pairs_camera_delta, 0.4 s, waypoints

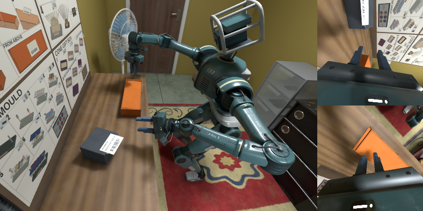R -158 -211 991, -14 78 61, 84 42 -34, 20. L -84 84 695, -95 -2 31, -11 -92 -39, 42. Base. Camera 634, 11 -76 -64

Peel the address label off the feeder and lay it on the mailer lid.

R: position x=-2 y=-5 z=+3 rotation rx=+1.6 ry=-3.8 rz=-3.8 | L: position x=-15 y=+43 z=-22 rotation rx=+8.1 ry=-11.7 rz=+1.0 grip=-6 | base forward=+0 left=+0 turn_left=+0.0
